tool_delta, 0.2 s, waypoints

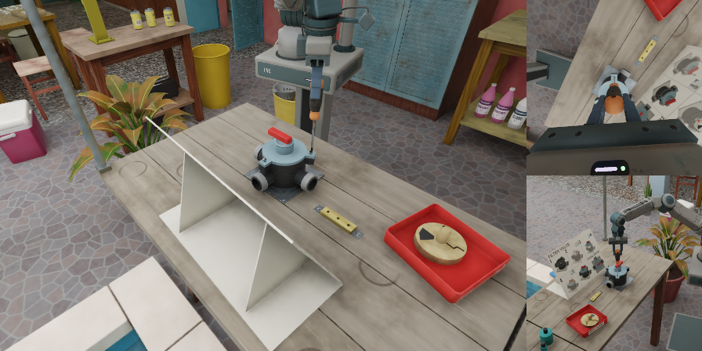R 108 311 662, 1 100 0, -17 0 -99, 30. Camera 581, -2 65 76, 100 3 0

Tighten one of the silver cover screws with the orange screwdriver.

R498501507500499616490
